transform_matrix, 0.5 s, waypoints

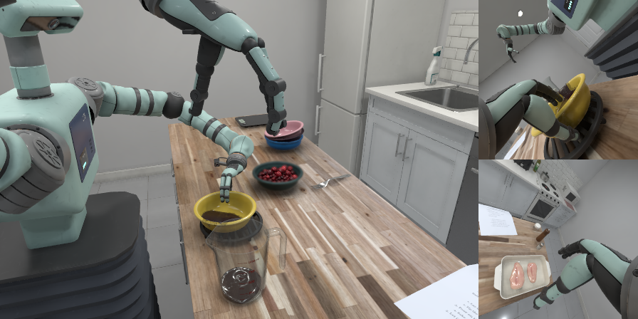R 337 -459 468, 0 0 -100, 67 -74 0, 81, tips 13 -10 103, 18 89 104, 3 90 105. L 410 56 60, -23 -52 -82, 33 75 -57, 57, tips 13 1 105, 18 -67 107, 3 -69 106. Camera 271 -773 561, 20 89 -41, 97 -23 -4
right matrix: 0.742 0.670 -0.001 0.337 0.670 -0.742 0.002 -0.459 0.001 -0.002 -1.000 0.468; gripper: 0.081; thumb: 0.013 -0.010 0.103; index: 0.018 0.089 0.104; middle: 0.003 0.090 0.105
left matrix: -0.916 0.328 -0.232 0.410 0.402 0.752 -0.522 0.056 0.003 -0.571 -0.821 0.060; gripper: 0.057; thumb: 0.013 0.001 0.105; index: 0.018 -0.067 0.107; middle: 0.003 -0.069 0.106

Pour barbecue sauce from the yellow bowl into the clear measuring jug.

left gripper: 0.027; index: 0.017 -0.035 0.096; middle: 0.004 -0.039 0.094
